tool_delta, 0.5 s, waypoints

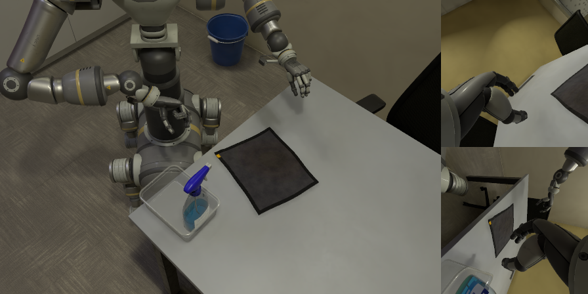R -107 950 779, 38 65 -66, 81 11 57, 40, tips 12 13 104, 20 66 105, 5 66 105, -8 34 56, -18 32 50. L 291 955 939, 28 77 -58, -34 64 69, 40, tips 13 -13 105, 20 -66 105, 5 -66 105, -8 -34 55, -18 -33 50. Camera 1119, 2 80 60, 100 -2 0

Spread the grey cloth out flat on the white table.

R495493494501502500499t500500500i500500500m500500500r500499500l500500500 L500500500500500500501t500500500i500500500m500500501r500500499l500500500
